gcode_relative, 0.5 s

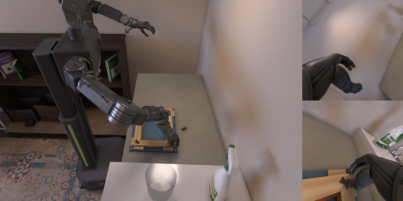R 534 -344 36, 1 -1 -100, 64 -77 2, 21, tips 12 22 104, 20 56 105, 6 56 105, -8 34 55, -18 33 49. L 484 367 380, 63 0 -78, -68 47 -56, 45, tips 12 -10 104, 20 -68 105, 5 -68 105, -9 -33 56, -18 -33 50. Base. Camera 363 -919 881, 7 74 -66, 99 -10 -1

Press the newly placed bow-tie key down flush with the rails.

T1 G91 G1 X-0.7 Y-0.5 Z-4.6 A0.0 B0.0 C0.0 S21.5
T2 G91 G1 X-0.5 Y0.7 Z0.0
